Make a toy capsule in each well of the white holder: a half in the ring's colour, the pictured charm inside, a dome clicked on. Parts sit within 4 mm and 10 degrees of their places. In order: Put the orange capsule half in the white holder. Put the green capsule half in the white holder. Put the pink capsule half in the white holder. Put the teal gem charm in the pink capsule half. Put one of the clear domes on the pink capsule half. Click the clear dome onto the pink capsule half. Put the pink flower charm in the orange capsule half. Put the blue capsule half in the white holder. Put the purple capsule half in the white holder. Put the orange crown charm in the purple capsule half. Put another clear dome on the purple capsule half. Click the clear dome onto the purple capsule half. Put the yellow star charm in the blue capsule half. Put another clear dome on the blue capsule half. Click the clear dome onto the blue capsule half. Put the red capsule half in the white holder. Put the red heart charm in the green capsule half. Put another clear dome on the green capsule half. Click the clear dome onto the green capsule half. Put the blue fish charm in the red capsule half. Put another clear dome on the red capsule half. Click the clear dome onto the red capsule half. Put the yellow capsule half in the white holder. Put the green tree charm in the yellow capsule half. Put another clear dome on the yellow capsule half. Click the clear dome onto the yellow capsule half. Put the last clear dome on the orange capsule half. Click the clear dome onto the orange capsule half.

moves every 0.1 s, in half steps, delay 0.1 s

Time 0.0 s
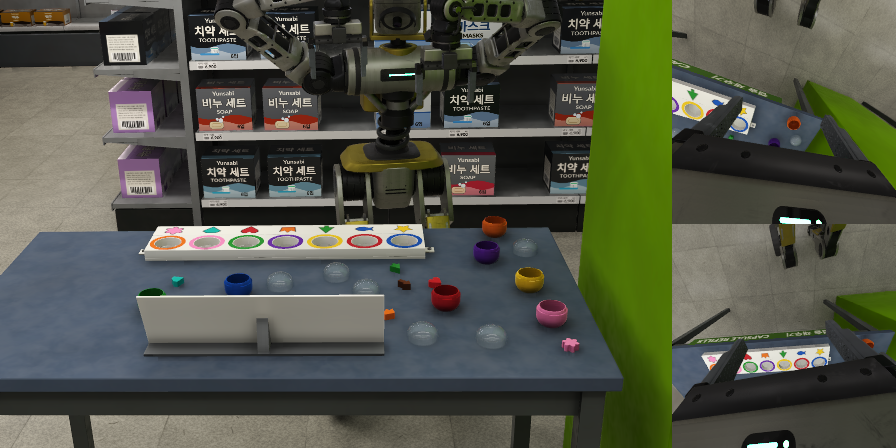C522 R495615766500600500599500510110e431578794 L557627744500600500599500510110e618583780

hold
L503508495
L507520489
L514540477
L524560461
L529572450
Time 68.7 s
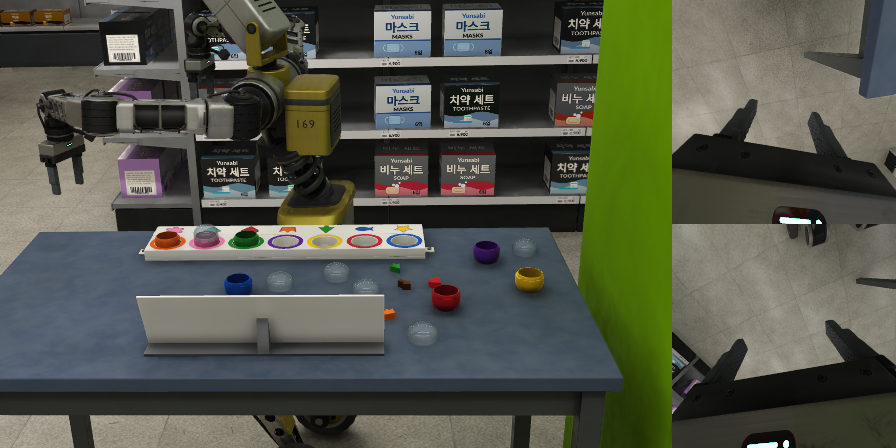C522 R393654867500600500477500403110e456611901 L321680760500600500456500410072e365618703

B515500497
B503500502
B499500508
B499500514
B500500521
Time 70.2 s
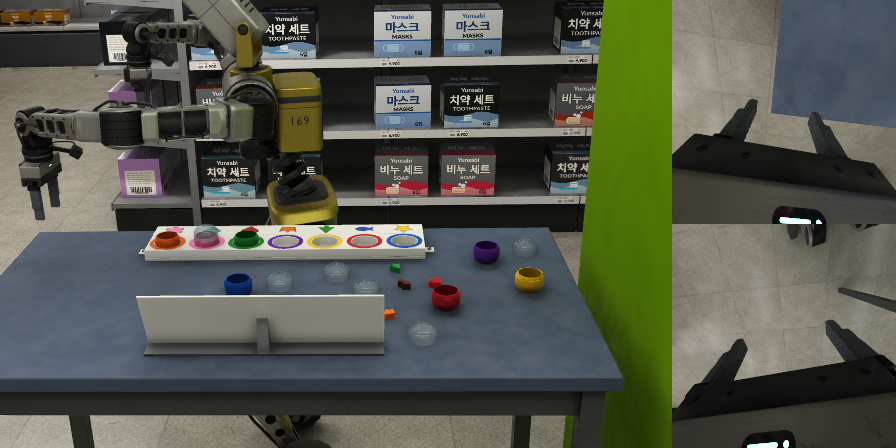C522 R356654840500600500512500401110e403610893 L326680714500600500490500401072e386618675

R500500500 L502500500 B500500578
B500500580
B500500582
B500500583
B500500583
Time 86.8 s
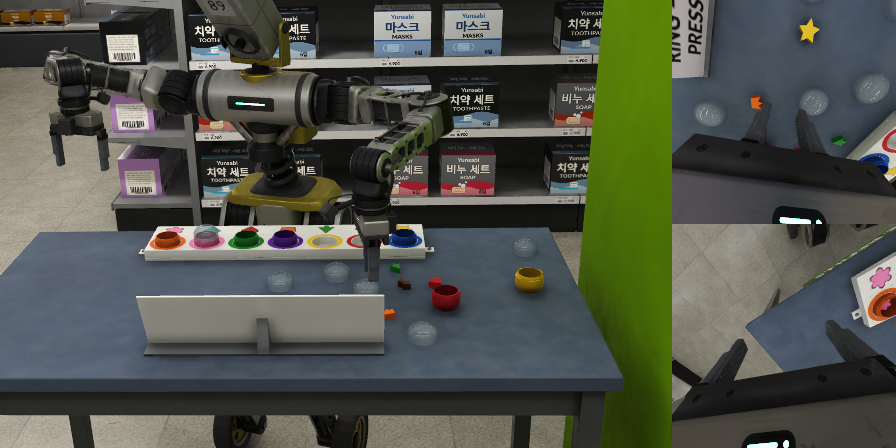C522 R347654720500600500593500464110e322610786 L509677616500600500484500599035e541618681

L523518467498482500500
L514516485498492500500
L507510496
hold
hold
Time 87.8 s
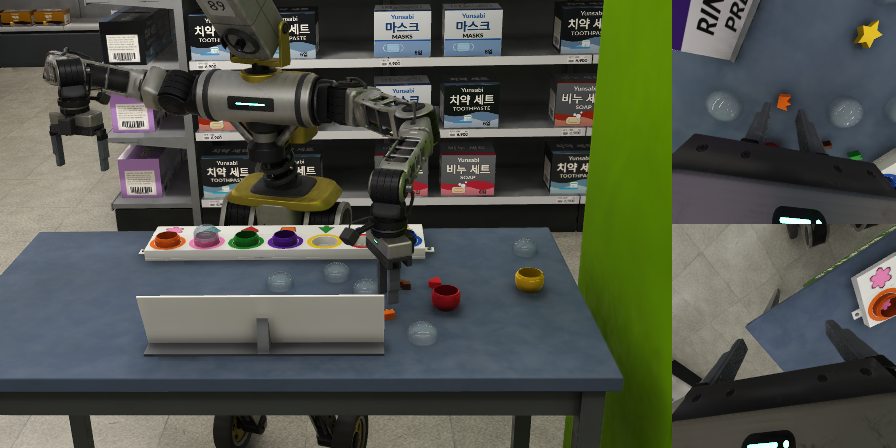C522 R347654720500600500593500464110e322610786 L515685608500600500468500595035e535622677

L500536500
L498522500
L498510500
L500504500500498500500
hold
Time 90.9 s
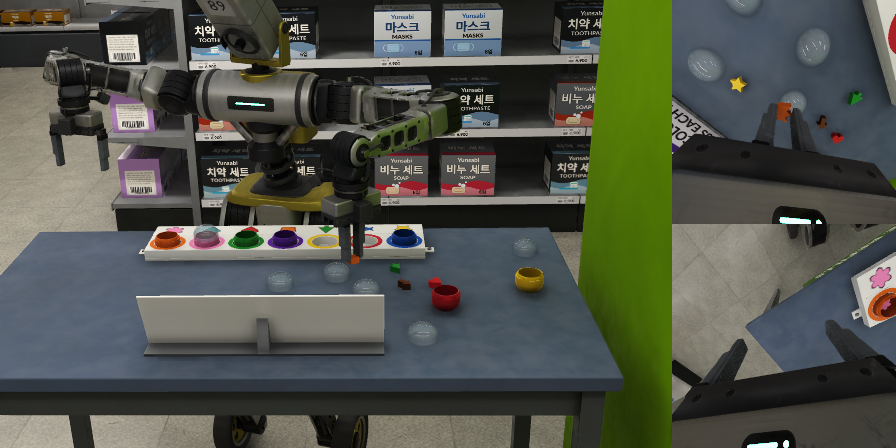C522 R347654720500600500593500464110e322610786 L499674633500600500580500559020e547617686

L480500530502538500500e507502506
L480500530500538500500e507500506
L479500532500536500500
L478500531500536500500
L478500529500538500500
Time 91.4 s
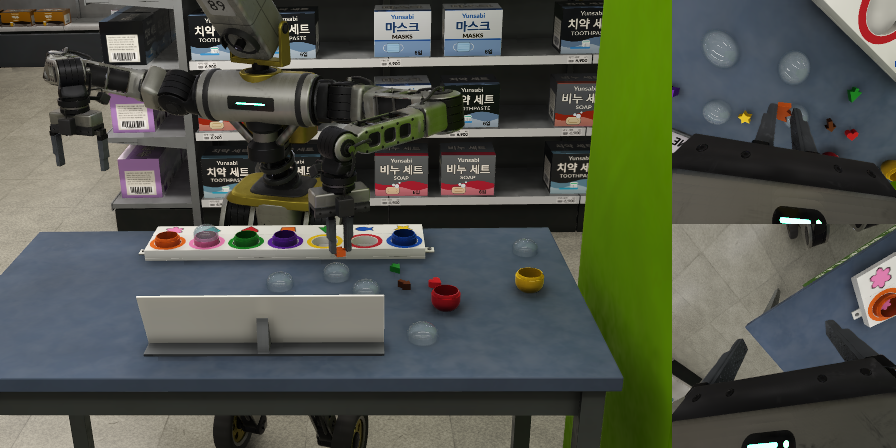C522 R347654720500600500593500464110e322610786 L493674641500600500596500527020e549617687

L480500530502538500500
L479500532502536500500
L478500531500536500500
L478500529500538500500
L480500530500538500500
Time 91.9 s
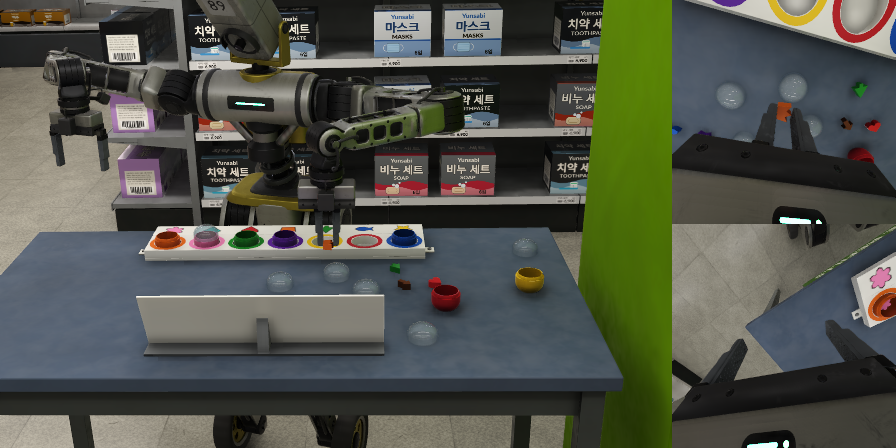C522 R347654720500600500593500464110e322610786 L487674650500600500600500492020e549617687

L479500532502536500500
L479500532502536500500
L479500532500536500500
L478500529500538500500e497492497
L478500529500538502500
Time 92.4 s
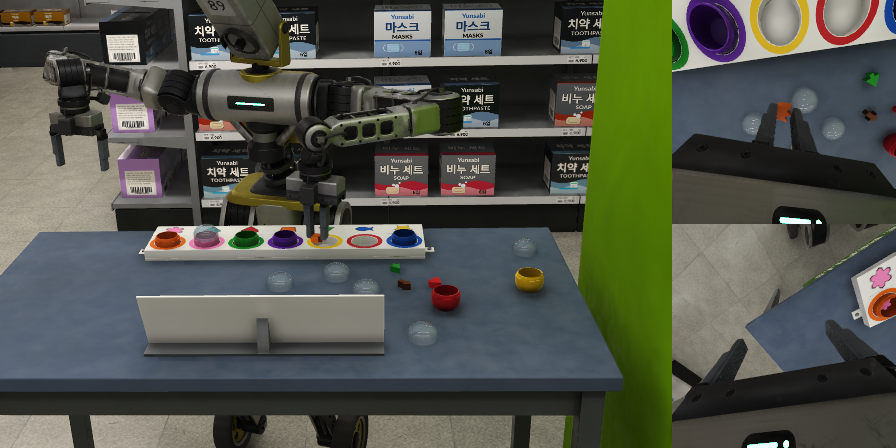C522 R347654720500600500593500464110e322610786 L482674658500600500590500457020e548617686

L478500529500536500500
L479500532500536500500
L479500532500538500500
L480500530500538500500
L478500529502536500500
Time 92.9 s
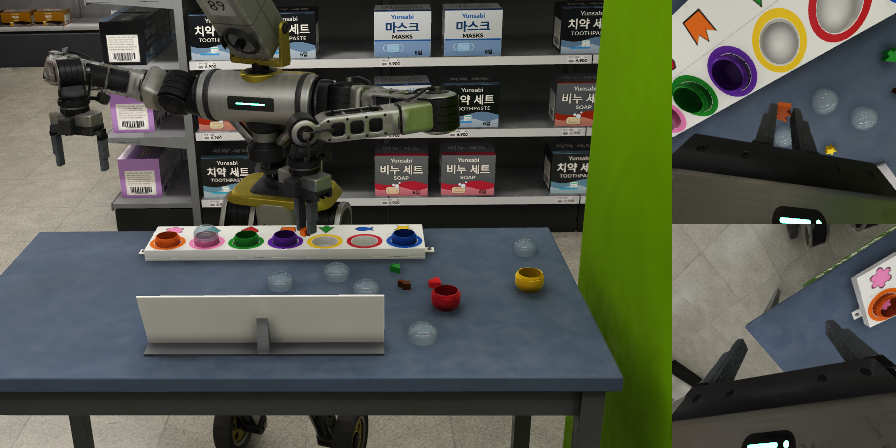C522 R347654720500600500593500464110e322610786 L476674667500600500570500428020e546616685

L478500531502536500500
L479500532500538500500
L479500532500538500500
L480500530500536500500e486492490
L478500529500536500500e480488489
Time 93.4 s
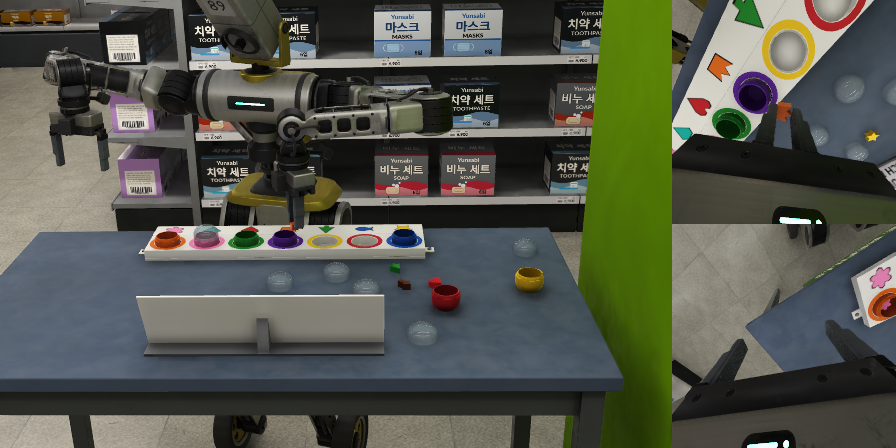C522 R347654720500600500593500464110e322610786 L470674675500600500540500408020e542616682

L480500530500538500500
L480502530500538500500
L483504527502536500500
L484508521502532500500
L487514517500524502500
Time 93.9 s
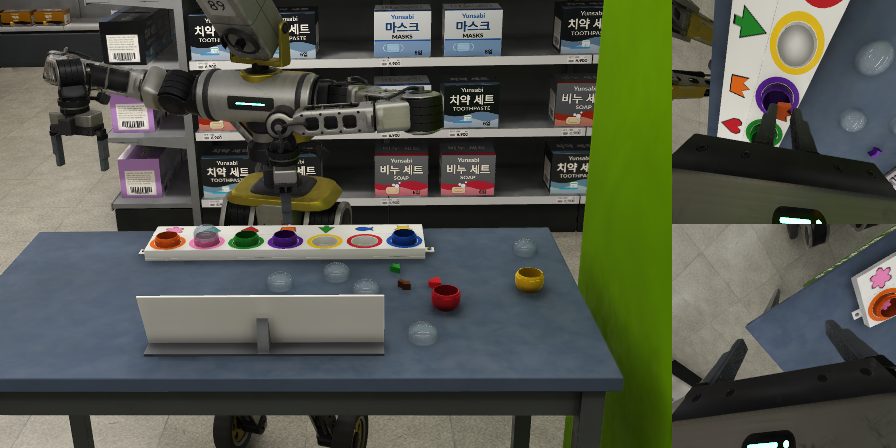C522 R347654720500600500593500464110e322610786 L465674683500600501506501400020e537615679

L491516512500514502500
L497512505500506500500
L500508502
hold
hold
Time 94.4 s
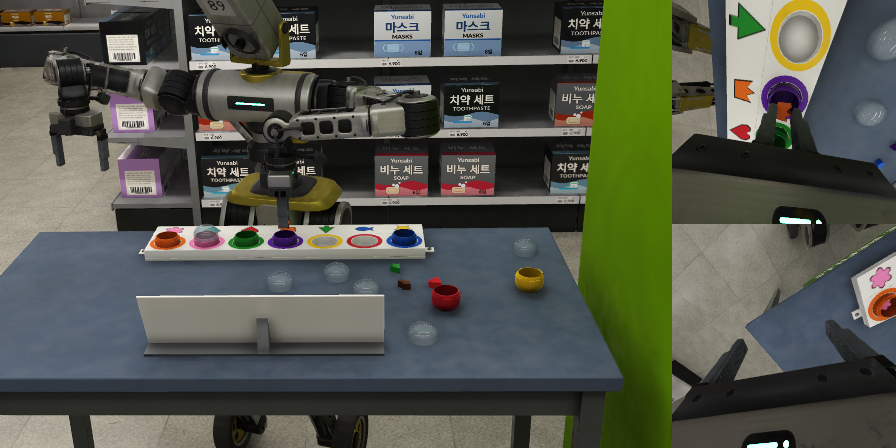C522 R347654720500600500593500464110e322610786 L463677685500600501496501400020e535616678

hold
L500512498
L501522496
L500524498
L500520498
L500512500
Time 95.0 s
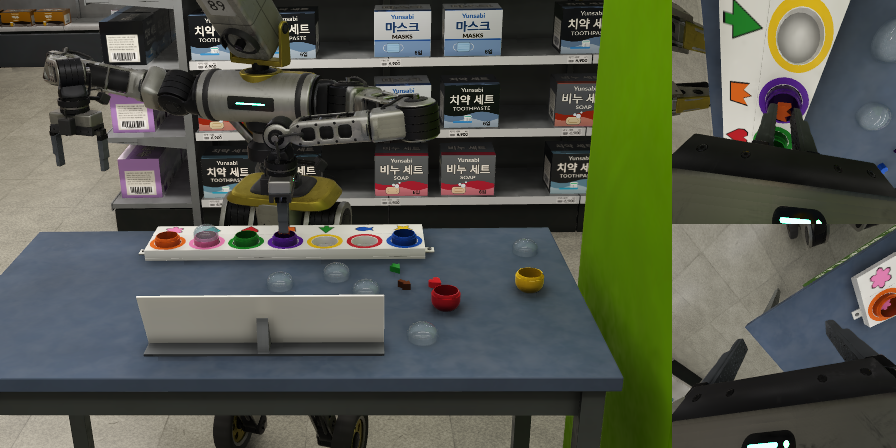C522 R347654720500600500593500464110e322610786 L463681685500600501496501400020e535618677

L500506500500500500512
hold
hold
hold
L500500500500500500526
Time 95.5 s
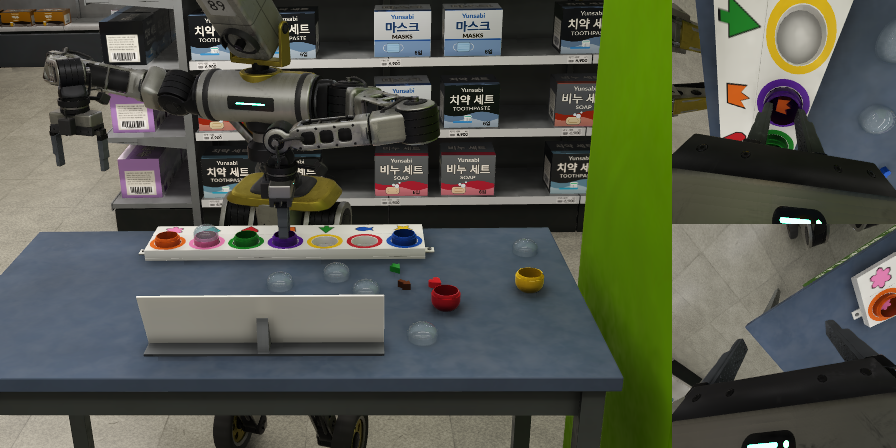C522 R347654720500600500593500464110e322610786 L463683685500600501496501400032e535619677

hold
hold
hold
L500500500500500500514
hold
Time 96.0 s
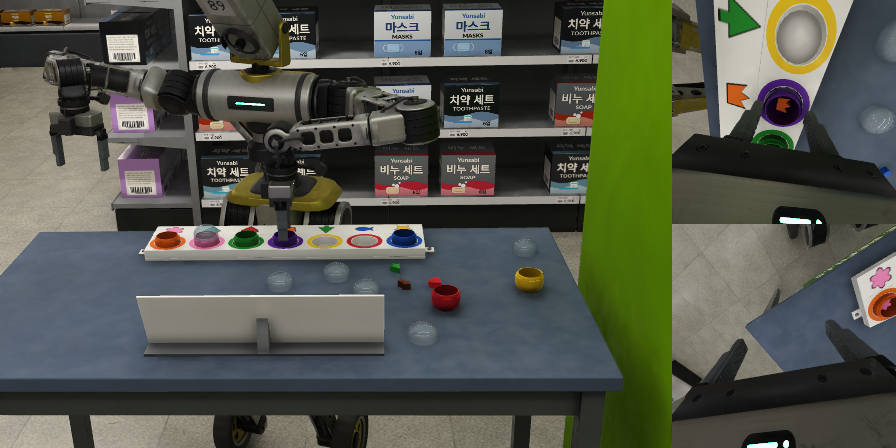C522 R347654720500600500593500464110e322610786 L463683685500600501496501400071e535619677

hold
hold
L502486499
L508474492
L526472472
L544478449
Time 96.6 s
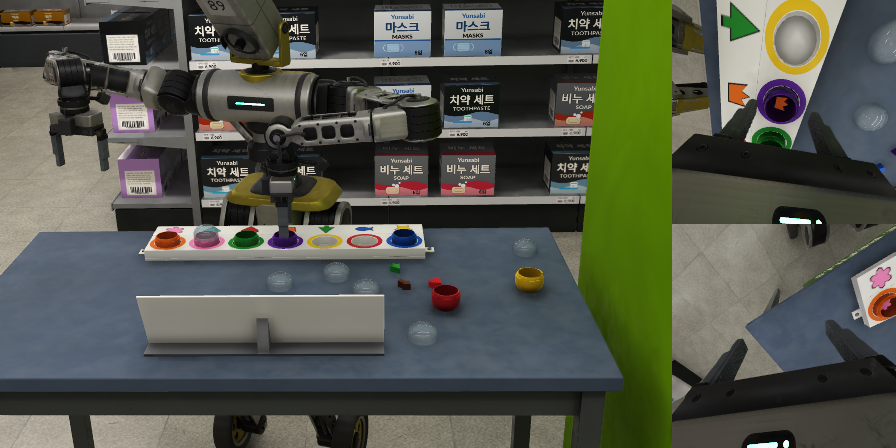C522 R347654720500600500593500464110e322610786 L465679683500600500496500400072e536618678

L558488436e551496536
L563496430
L566500428
L565500430
L564502434
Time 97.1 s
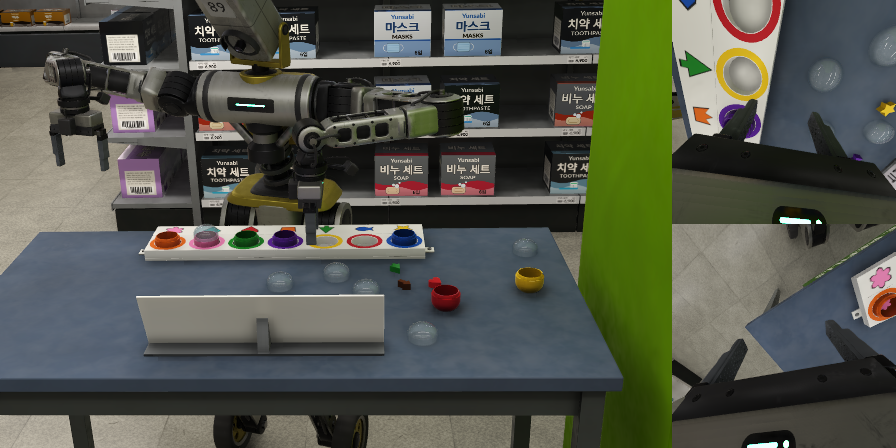C522 R347654720500600500593500464110e322611786 L481677665500600501496501400072e549619687

L560506441
L541514459
L519518476
L503516488
L497510497
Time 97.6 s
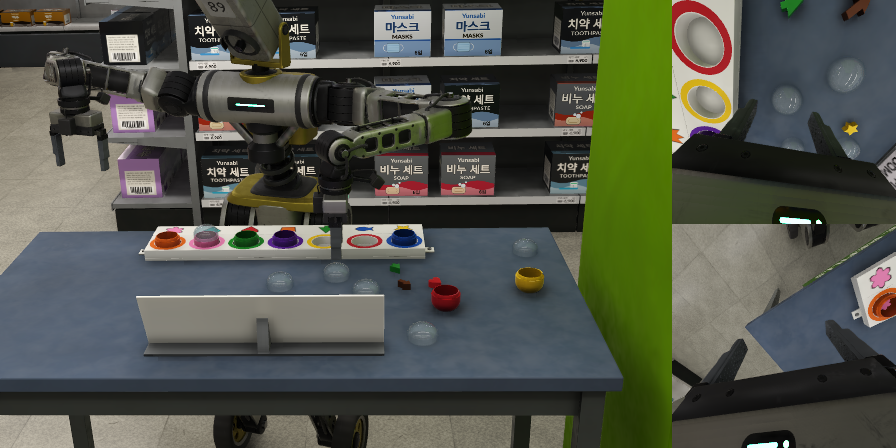C522 R347654720500600500593500464110e322611786 L492680653500600501496501400072e553621691

hold
hold
hold
L499514498
L499530496
L499544496e495502495
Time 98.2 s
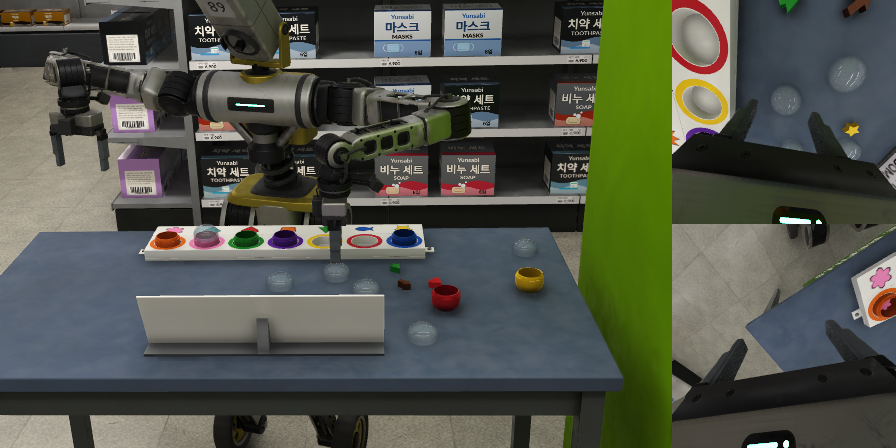C522 R347654720500600500593500464110e322611786 L491682653500600500496500400072e553622690

L499548498e497508495
L500540500e499512498
L500526500e497508497
L500514500
L500506500
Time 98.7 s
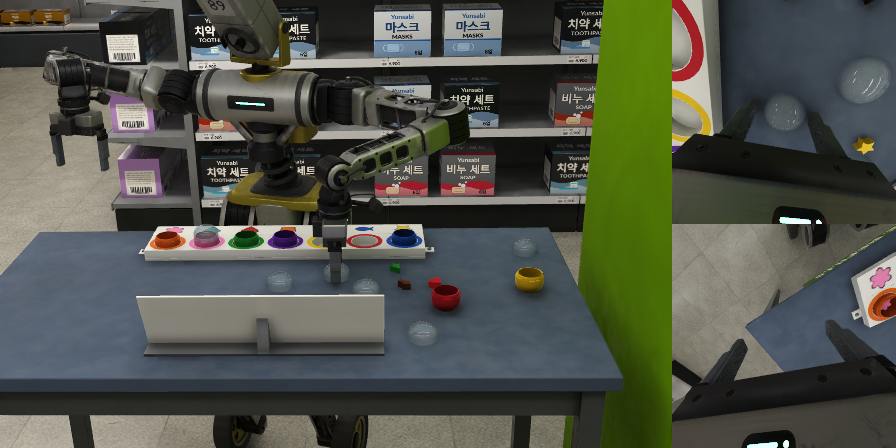C522 R347654720500600500593500464110e322610786 L491693652500600501496501400072e552624689

hold
hold
L500500500500500500477
hold
hold
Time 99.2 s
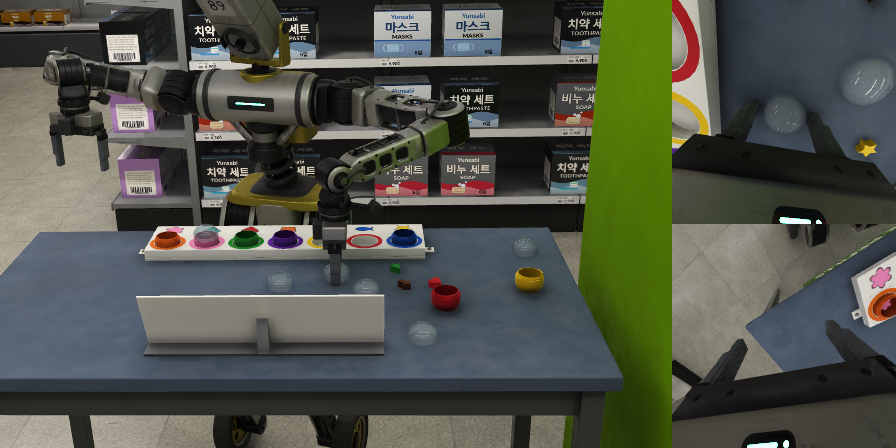C522 R347654720500600500593500464110e322610786 L491693652500600501496501400054e552624689

hold
L500490500
L500474500
L494452507
L482428520
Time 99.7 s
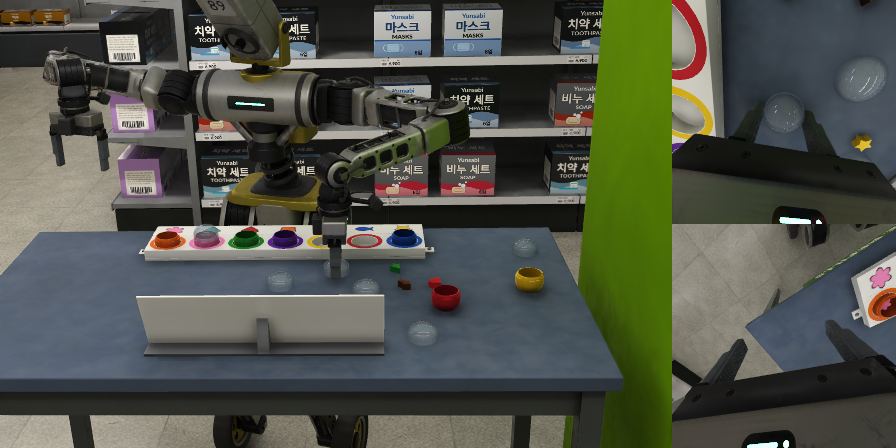C522 R347654720500600500593500464110e322610786 L491689653500600501496501400053e552623689

L465428541
L447448561
L436470574e474478479
L430486579
L430496579
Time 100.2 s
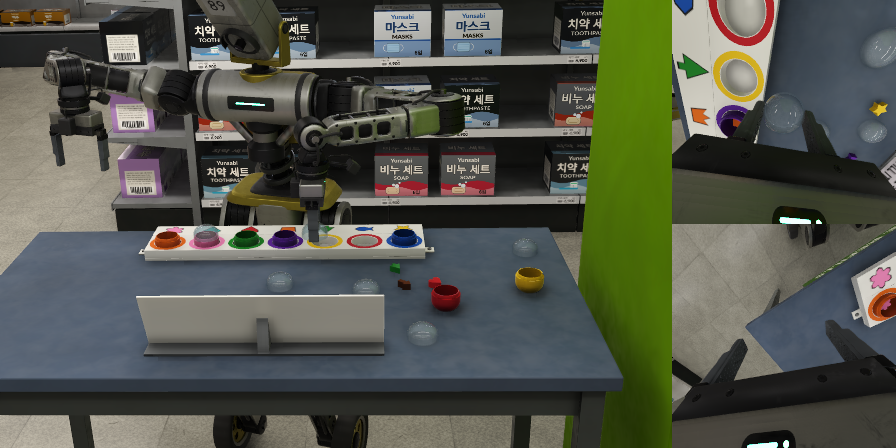C522 R347654720500600500593500464110e322610786 L479675667500600500496500400053e549618687

L430502579
L441508568
L459516547
L477518525
L492514508
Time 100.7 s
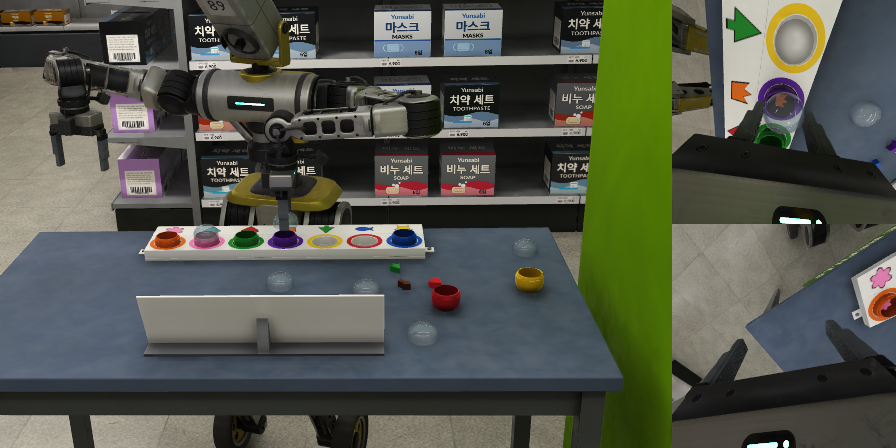C522 R347654720500600500593500464110e322610786 L464677685500600500496500400053e536617678

L500508502
hold
L500502500
hold
hold
L500510498
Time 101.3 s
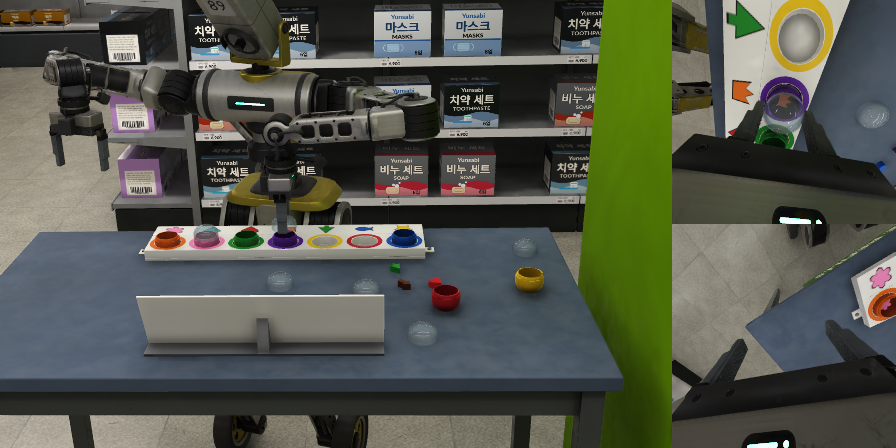C522 R347654720500600500593500464110e322610786 L463679685500600501496501400053e535618677

L500520498
L500522500e496500499
L500518500e496498499
L500510500e498502500
L502506500500500500511e500506500
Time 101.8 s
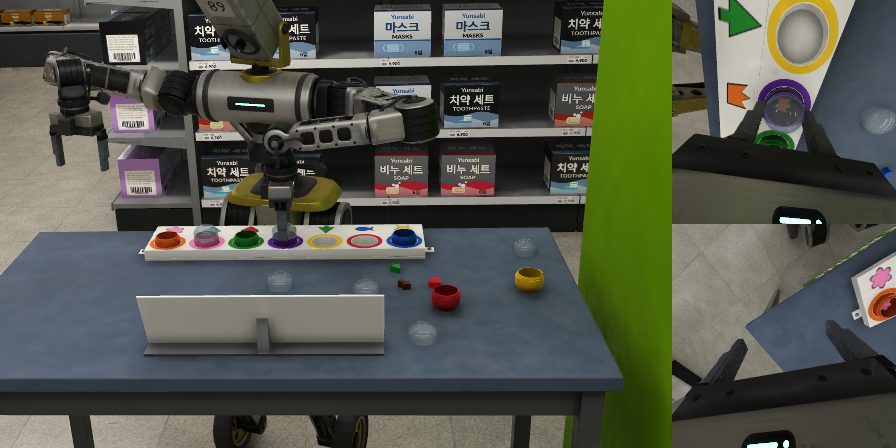C522 R347654720500600500593500464110e322611786 L463684685500600501496501400053e534618677

hold
hold
hold
L500496500
L500480500
L500462500
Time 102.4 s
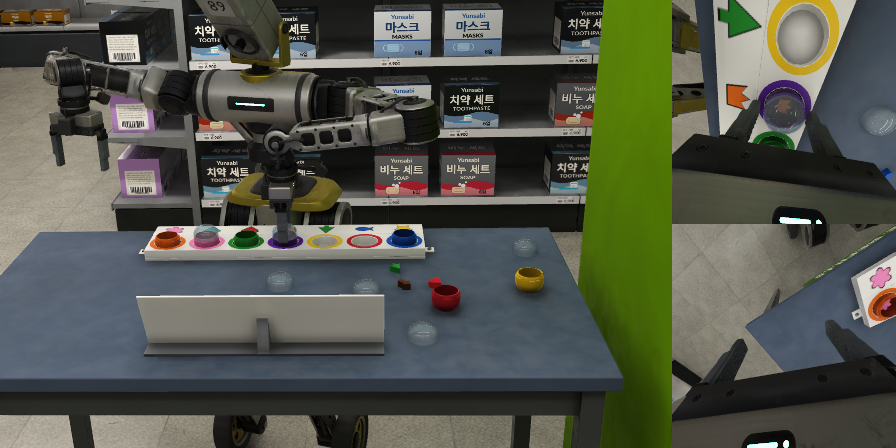C522 R347654720500600500593500464110e322611786 L464683685500600501496501400064e535619677

L500460500
L500470500500500500460
L498486500500500500460
L500500500500500500460
L500510500
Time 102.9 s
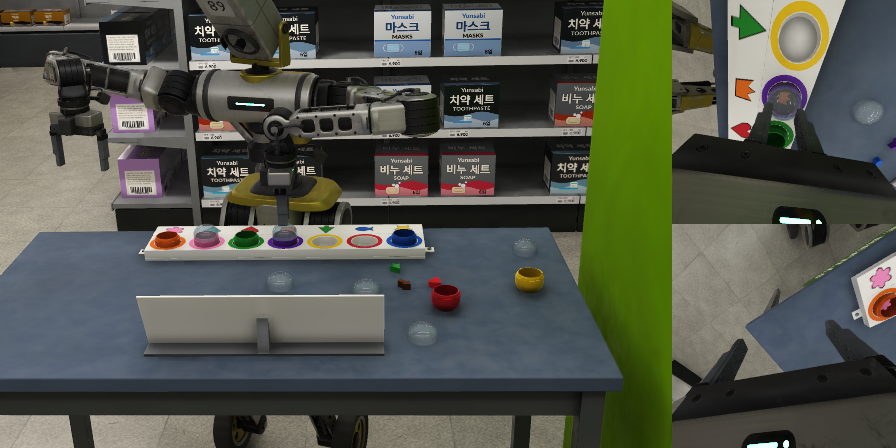C522 R347654720500600500593500464110e322611786 L463676685500600500496500400022e535616678

L500518500
L500520500
L500522500
L500528500
L502534500
